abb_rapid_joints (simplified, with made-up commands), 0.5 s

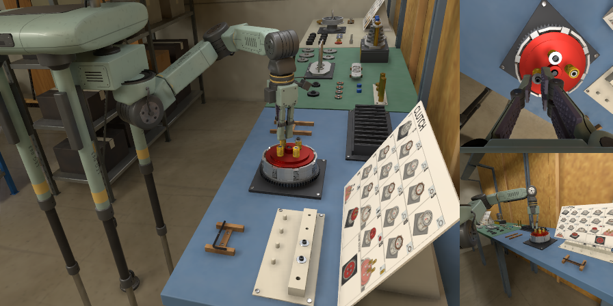R joints -62 112 77 109 65 95 -88, 665 21 136, 0 0 -100, 61 -79 0, 15. Torso joints 617. Base. Camera 834 -919 605, -29 82 -49, 95 29 -8
MoveAbsJ [-62.0,111.8,76.6,108.8,65.0,94.6,-88.1], v10, fine, tool0;
g_MoveTo 15.0;
Set_torso [617.0];
Set_base [0.0,0.0,0.0];

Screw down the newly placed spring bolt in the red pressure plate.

MoveAbsJ [-62.0,113.0,77.6,109.0,64.2,93.4,-155.5], v10, fine, tool0;
Set_base [-0.1,0.0,0.0];
